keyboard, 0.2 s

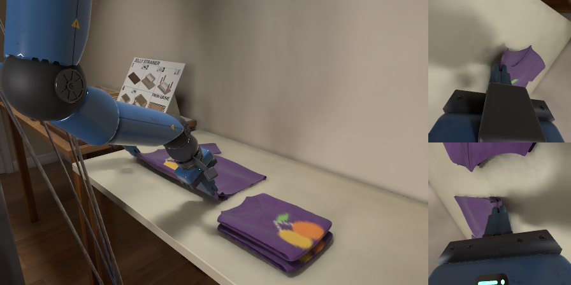R -4 398 742, 38 84 38, -60 54 -59, 4. L -273 398 1010, 38 84 38, 59 -54 60, 4. Base. Camera 1199, 0 34 94, 100 -1 0

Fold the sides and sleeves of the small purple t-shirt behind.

R> a6 f9 s7 i2 l2 x1 L> a6 f9 s6 i2 l2
